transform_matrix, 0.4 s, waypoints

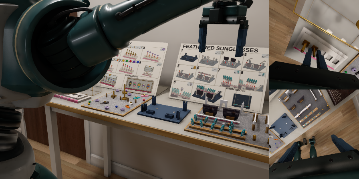R 489 -257 297, 0 0 -100, 0 -100 0, 110. L 292 483 56, 0 0 -100, 63 -78 0, 16. Base. Camera -120 -647 376, 58 76 -28, 79 -61 1
right matrix: 1.000 0.000 0.000 0.489 0.000 -1.000 0.000 -0.257 0.000 0.000 -1.000 0.297; gripper: 0.110
left matrix: 0.778 0.629 0.004 0.292 0.629 -0.778 0.001 0.483 0.004 0.002 -1.000 0.056; gripper: 0.016
base: 0.000 0.000 0.000

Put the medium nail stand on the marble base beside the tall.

left matrix: 0.780 0.625 0.004 0.297 0.625 -0.780 0.001 0.479 0.004 0.002 -1.000 0.090
